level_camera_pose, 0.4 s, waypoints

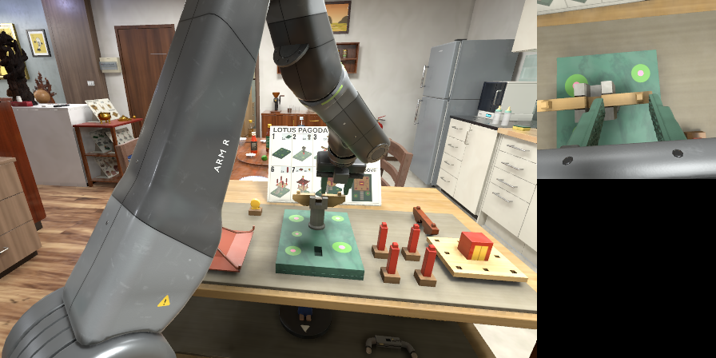R 177 278 682, 5 86 50, 99 1 -12, 48. Base. Camera 1299, 0 34 94, 100 0 0
R544569420505586550599501488048 B500500500

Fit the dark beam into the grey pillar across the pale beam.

R557565415505586551599501488042
